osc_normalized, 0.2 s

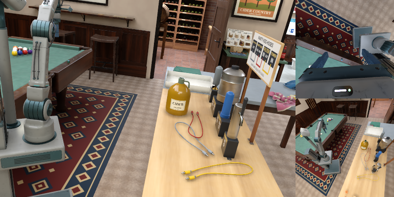R 191 410 498, 0 0 -100, 0 -100 0, 110. Base. Camera 42 -1248 797, 41 83 -39, 91 -40 11

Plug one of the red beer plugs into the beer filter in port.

[0.000, 0.000, 0.000, 0.000, 0.000, 0.000, -1.00, 0.065, 0.000, 0.008]
